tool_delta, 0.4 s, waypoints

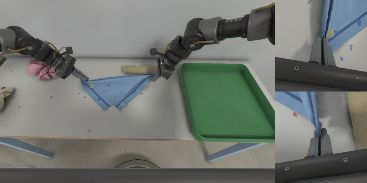R 84 521 447, -42 91 1, 2 0 100, 2. L -280 521 455, 60 80 -2, -3 0 -100, 3. Base. Head 0 55. Camera 570, 0 82 57, 100 0 0

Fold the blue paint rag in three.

R492526517500500500501 L489473515500496500502 B500500500 E500500
